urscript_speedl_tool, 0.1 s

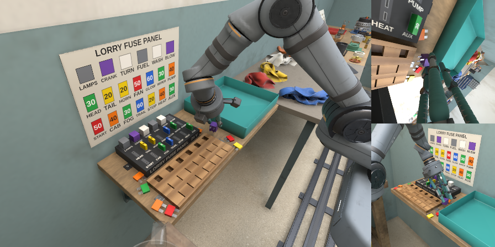R 134 473 643, 31 81 50, -55 -27 79, 34. Base. Camera 542, 2 61 79, 100 -3 0

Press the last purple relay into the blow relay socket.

speedl(in_tool([0.087, 0.095, -0.027, -0.17, -0.89, 0.29]), a=5)
rq_move(190)
set_base([0.000, 0.000, 0.00])
